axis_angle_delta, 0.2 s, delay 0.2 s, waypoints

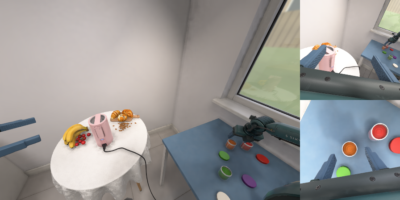R 419 -621 866, 32 -19 -93, -54 -84 -1, 70. L 417 322 1135, 62 -76 -19, -78 -63 -1, 110. Base. Camera 118 -16 1388, 84 -16 -51, -18 -98 0

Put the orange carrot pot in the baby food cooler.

right position: 0.8 -0.3 -1.9; rotation: -0.52 -0.72 0.45 0.3
left position: 0.0 0.0 0.0
base: 0.0 0.0 0.0
